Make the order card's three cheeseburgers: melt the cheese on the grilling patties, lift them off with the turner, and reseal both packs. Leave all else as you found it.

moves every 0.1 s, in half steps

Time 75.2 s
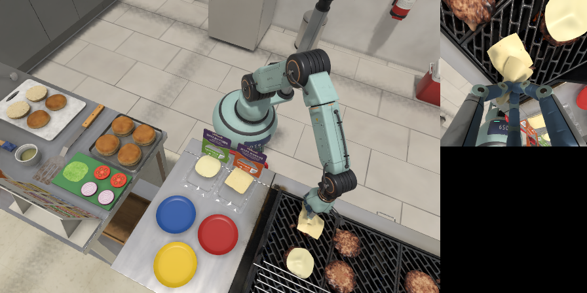C557 R603748340500600501400500500000t500491645i505503642m492506645e575641412

R589498446
R589498446497500499500
R588496444
R588496444
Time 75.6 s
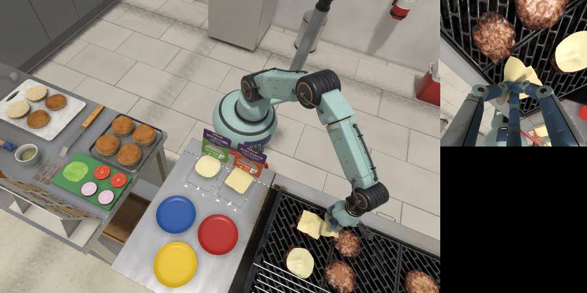C557 R622747328499600500400499500000t500491645i505503642m492506645e585653403

R587500447
R582516450
R569536456499502498500
R542556473
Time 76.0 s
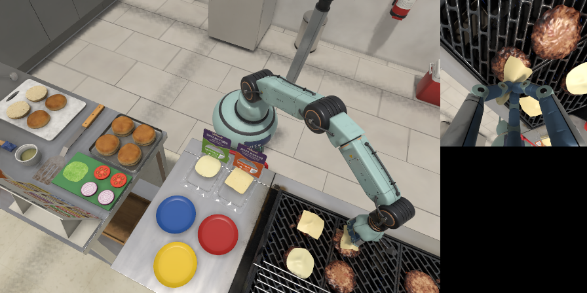C557 R638752319500600501400500501000t500491645i505503642m492506645e595671394

R515568490
R499562498
R498548501
R500528500
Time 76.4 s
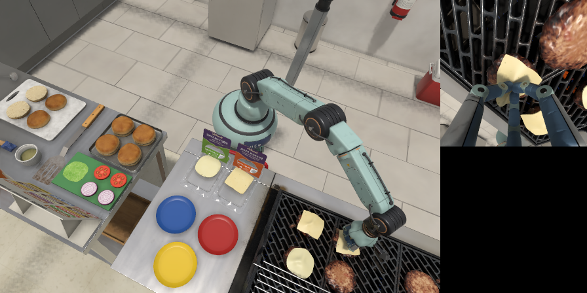C557 R639764318500600500400500501000t500491645i505503642m492506645e597678391

hold
hold
hold
R500506500
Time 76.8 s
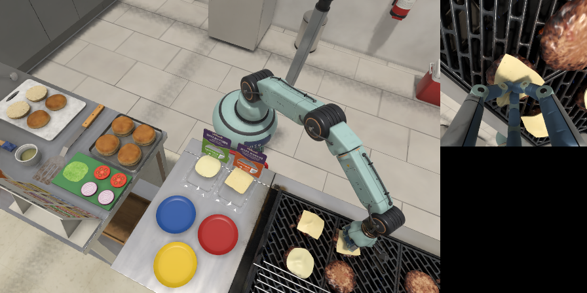C557 R639765318500600500400500501000t500491645i505503642m492506645e597678391

R500510500
hold
hold
hold
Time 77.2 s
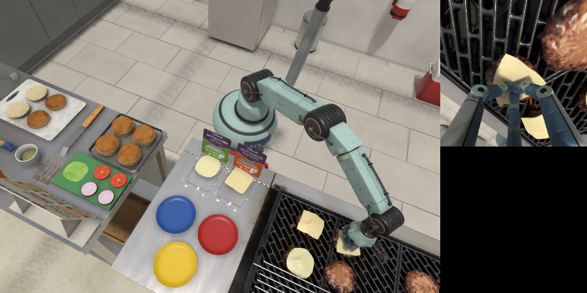C557 R639766319500600500400500501000t500491645i504502642m492506644e597678391

R501506497
R501508497
Rt500501499i501501500m502497498
Rt500492501i510506503m493502501
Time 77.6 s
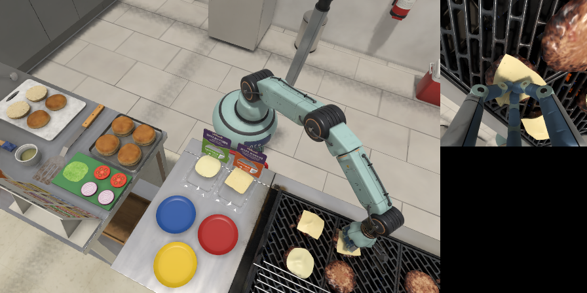C557 R639766318500600500400500501001t500490645i505503642m492506644e597679391

R500504500t500486501i515509504m488506502
R500504500t500486502i516509505m486506503
Rt500486502i514508503m486507503
Rt500489502i512507503m488506503
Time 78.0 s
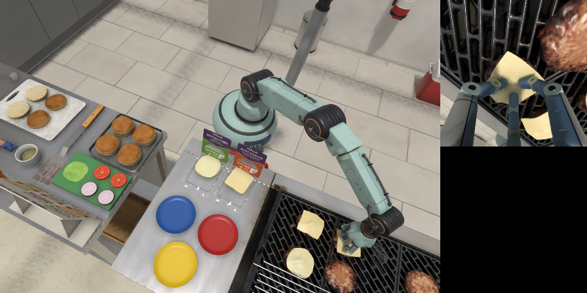C557 R639766318500600500400500501025t500479645i518510645m483510645e597679391

Rt500491502i511506502m489506503
Rt500492503i509505503m490505503
Rt500499501i500500501m499500501
Rt500504499i492496498m506496498
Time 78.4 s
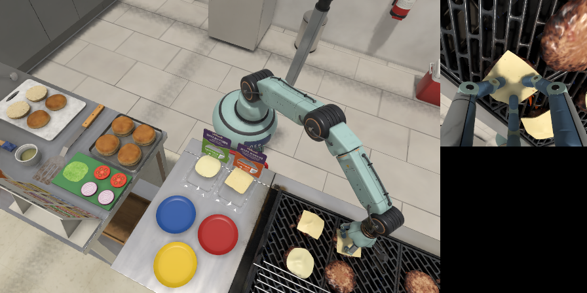C557 R639766318500600500400500501032t500476646i522512646m479512646e597678391

Rt500508498i488493496m511493496
hold
Rm508495497
R500494500t500500499i499500499m502499499
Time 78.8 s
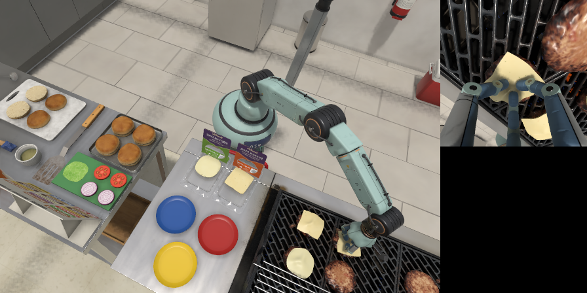C557 R639766318500600500400500501014t500482644i512506643m488507643e597679391

R500480500t500493501i508505502m493504502
R500458500t500488502i514508504m486508504
R500438500t500488503i514508504m486508504
R500436500
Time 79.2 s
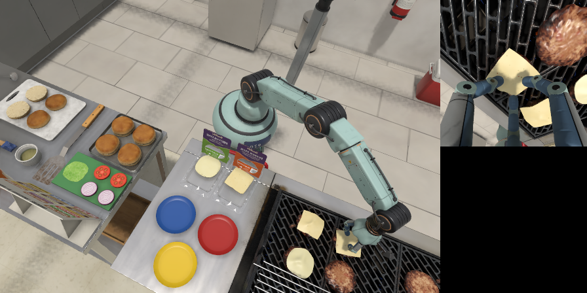C557 R639756318500600500400500501040t500471646i524514646m476513646e597675392

R500446500m495503501
R500468500i502501500
hold
R500500500
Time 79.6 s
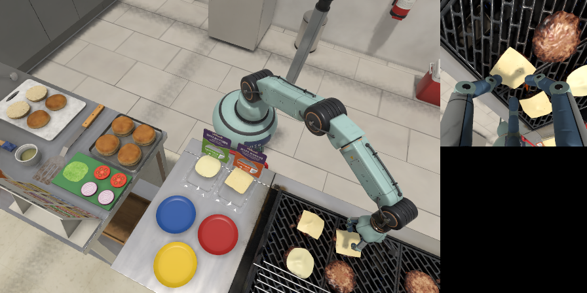C557 R639750318500600500400500501046t500469647i527515647m473515647e596673393

hold
hold
B496496500
B489489500
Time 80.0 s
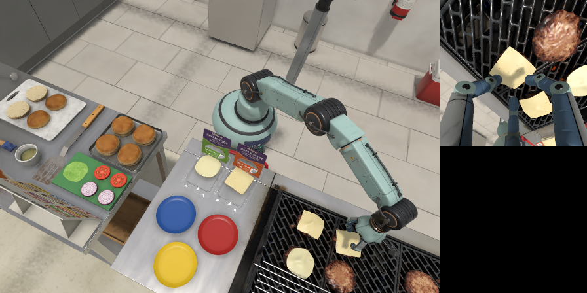C557 R638751319500600500400500501046t500469647i527515647m473515647e595673393

B481480500
B474474500
B472472499
B475475499
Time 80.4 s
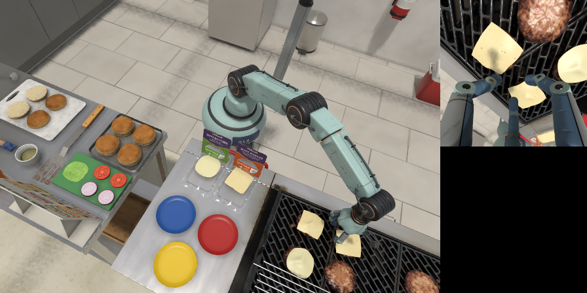C557 R623750325500600500400500501046t500469647i527515647m473515647e583673399

B480480500
B489489500
hold
hold
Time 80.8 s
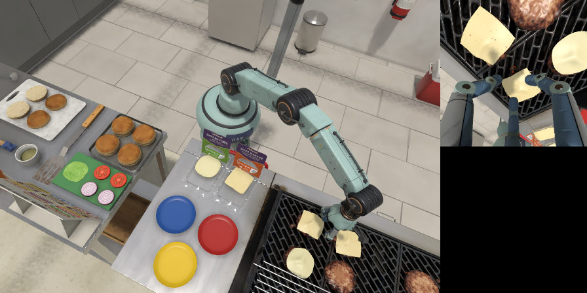C557 R618750328500600500400500501046t500469647i527515647m473515647e575673402

hold
hold
hold
hold
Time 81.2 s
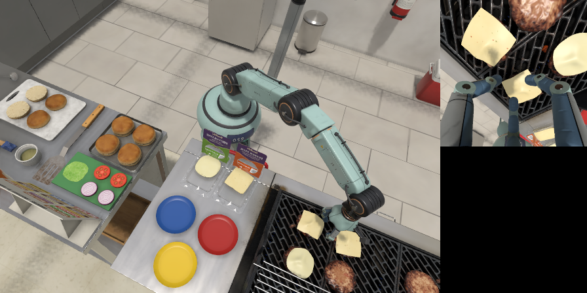C557 R618750327500600500400500501046t500469647i527515647m473515647e576673402

hold
R466500514
R429500529t500495500i505503500m495503500
R404498540500494500500t500483500i515509500m485509500
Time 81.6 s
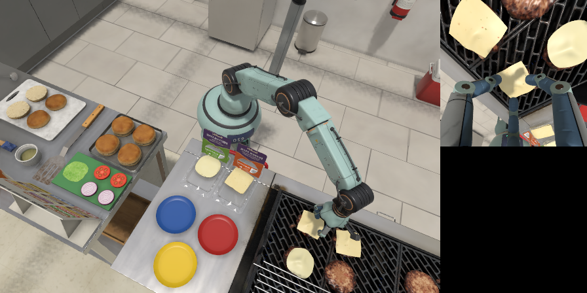C557 R609750331500600500400500501051t500466647i529517647m471517647e571665405

R399500543500490500500t500472500i525514500m475514500
R398500544500488500500t500472500i525515500m475515500
R398500544501486502500t500481499
R398500544503484501500
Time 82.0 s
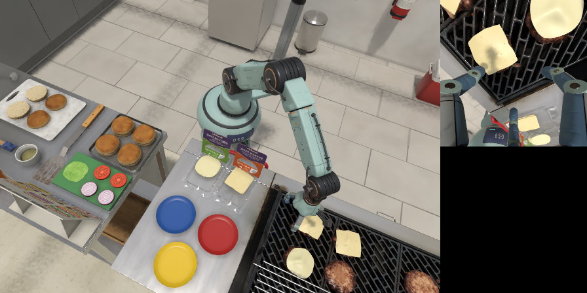C557 R586751340500600500400500491110t500436647i554532647m446532647e560650413

R398500544503484501500
R401500542501486502500
R398500542501486502500
R399500543501486502500
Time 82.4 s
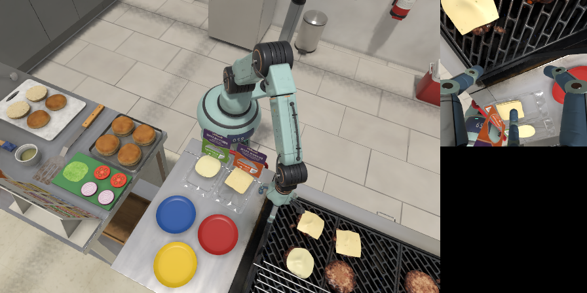C557 R564751349501600500402501480114t500435646i556533647m444533647e549641420

R399500543501486502500
R398500544501486502500
R398500542501486502500
R398500542501484502500
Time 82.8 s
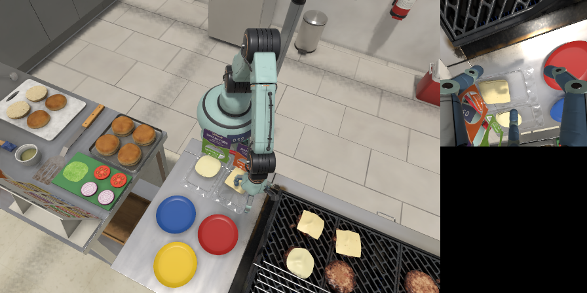C557 R542750359500600500405500469114t500435646i556533647m444533647e540635427

R399500543501484502500
R399500543501486502500
R397500543501486502500
R399502543501486502500
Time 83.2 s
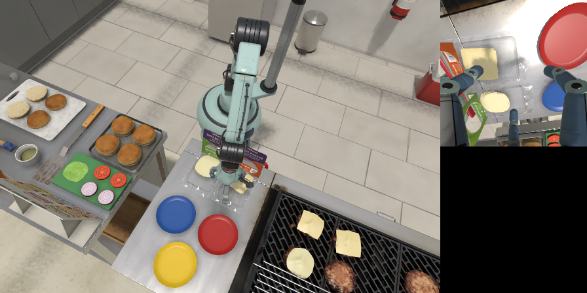C557 R522750367500600500408500460114t500435646i556533647m444533647e532632433

R401504542501486502500
R401504542501486502500
R401504542501486502500
R399504543501488502500
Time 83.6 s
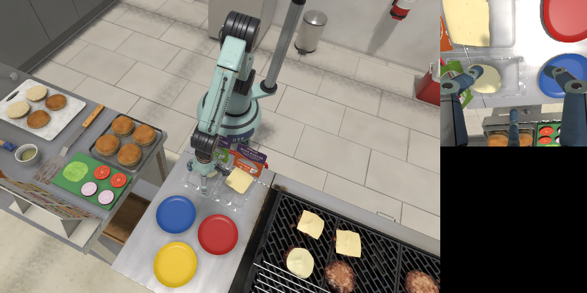C557 R498751377500600500414500449114t500435646i556533647m444533647e525630436

R399506543501488502500
R401508542501486502500
R401508542501486502500
R399508543501488502500
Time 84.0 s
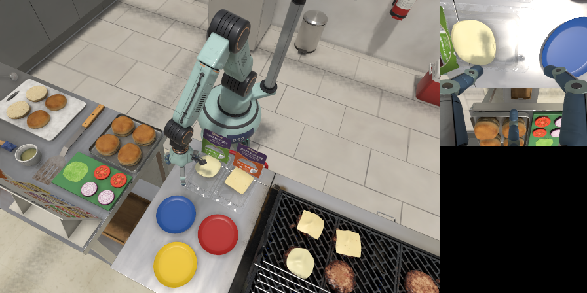C557 R476753387500600500419500441114t500435646i556533647m444533647e516631438

R399506543501488502500
R399508543501488502500
R399508543501486502500
R398508544500486500500
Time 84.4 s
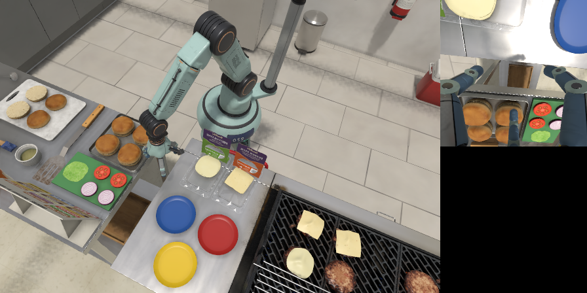C557 R454755396501600500425500433114t500435646i556533647m444533647e506634438

R398508544500488500500
R399508543501488502500
R399508543501486502500
R399506543501486502500
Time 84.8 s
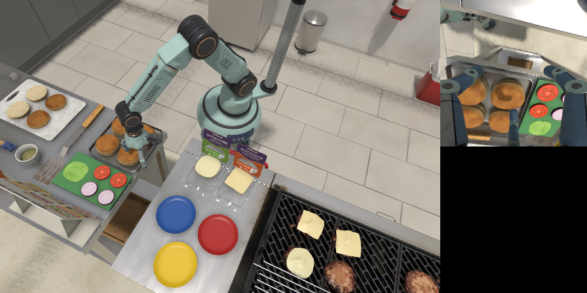C557 R432756405501600500432501426114t500435646i556533647m444533647e493639440

R406506542501488502500
R423506535501490502500
R446504523499494503500
R472502511
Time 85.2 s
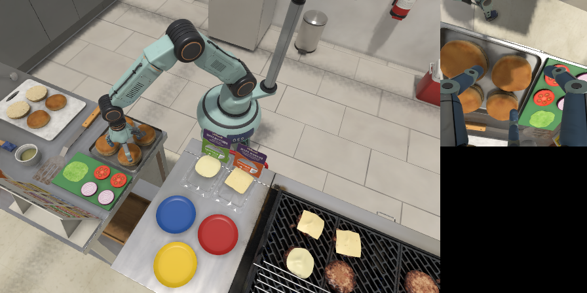C557 R417757412500600500437500422114t500435646i556533647m444533647e483645442

R491500504501498502500
hold
hold
hold
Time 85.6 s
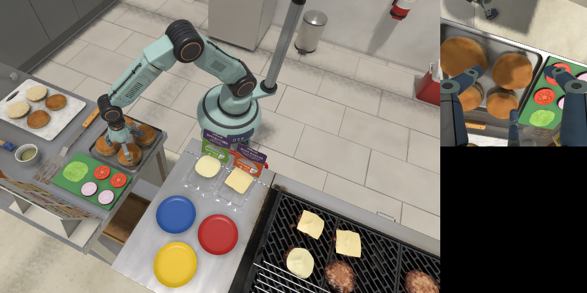C557 R416757412500600500438500422114t500435646i556533647m444533647e482645442

R502528499
R502556499
R502566499
R502560499
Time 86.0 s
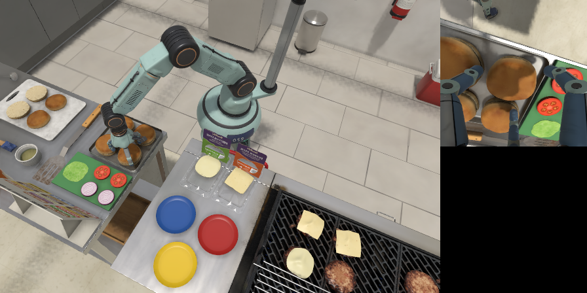C557 R417768412500600500438500422114t500435646i556533647m444533647e479649440

R502552499
R500548500
R500540500
R500528500
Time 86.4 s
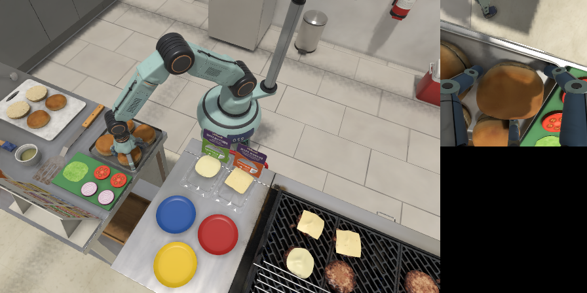C557 R417778412500600500438500422114t500435646i556533647m444533647e474654438

hold
R500508500
R500508500m500499500
hold
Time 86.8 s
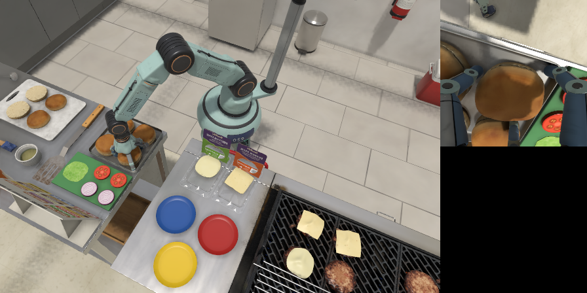C557 R417778412499600499438499422114t500435646i556532646m444533647e474654438

hold
R500502500
R500498500t500507500i494497500m505497500
R500498500t500512500i489494500m510494500
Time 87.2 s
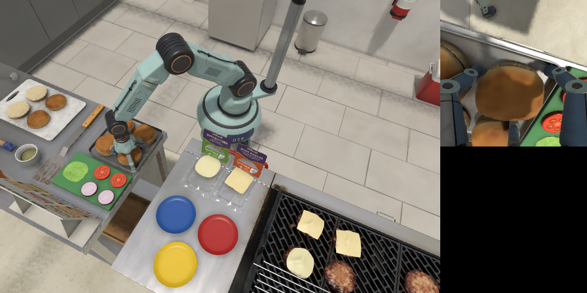C557 R417778412500600500438500422108t500438646i554531646m446531647e474654438

R500498500m510494500
R500498500500500500500t500508500i495497500m504497500
Ri496497500m504497500
Rt500498500i499499500m501499500
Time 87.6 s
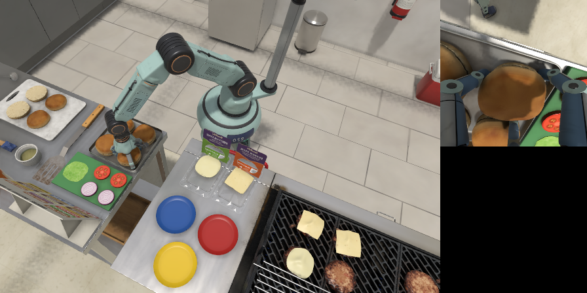C557 R417778412500600500438500422092t500447647i546527646m453528647e474654438

Rt500495500i495497500m505497500
Rt500497500i495497500m505497500
Ri494497500m506497500
Rt500502500i495497500m505497500
